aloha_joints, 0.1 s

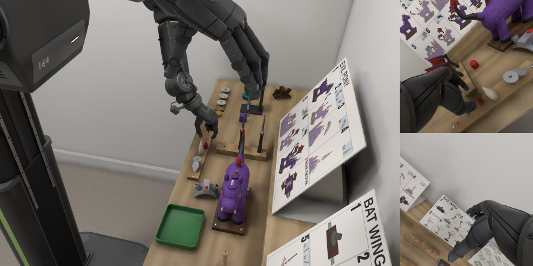R joints -14 134 31 114 105 -54 50, 490 -241 603, 0 0 -100, 100 0 0, 81, tips 13 -10 103, 18 89 104, 3 90 105, -11 90 102, -24 88 86. L joints 43 65 -106 103 -13 -39 108, 375 312 69, 0 0 -100, -100 0 0, 16, tips 12 -19 104, 12 -59 105, 6 -36 62, -8 -33 56, -18 -32 51. Torso joints 882. Base. Camera 555 -587 796, -17 77 -62, 97 23 2
[0.758, 1.130, -1.852, 1.793, -0.233, -0.677, 1.877, 0.20, 0.012, -0.019, 0.104, 0.012, -0.059, 0.105, 0.006, -0.036, 0.062, -0.008, -0.033, 0.056, -0.018, -0.032, 0.051, -0.252, 2.343, 0.538, 1.991, 1.840, -0.949, 0.864, 1.00, 0.013, -0.010, 0.103, 0.018, 0.089, 0.104, 0.003, 0.090, 0.105, -0.011, 0.090, 0.102, -0.024, 0.088, 0.086, 0.882, 0.000, 0.000, 0.000]

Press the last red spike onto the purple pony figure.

[0.752, 1.123, -1.850, 1.785, -0.238, -0.680, 1.883, 0.20, 0.012, -0.019, 0.104, 0.013, -0.060, 0.105, 0.006, -0.036, 0.063, -0.008, -0.033, 0.056, -0.018, -0.032, 0.051, -0.251, 2.343, 0.537, 1.992, 1.840, -0.950, 0.865, 1.00, 0.013, -0.010, 0.103, 0.018, 0.089, 0.104, 0.003, 0.090, 0.105, -0.011, 0.090, 0.102, -0.024, 0.088, 0.086, 0.882, 0.000, 0.000, 0.000]
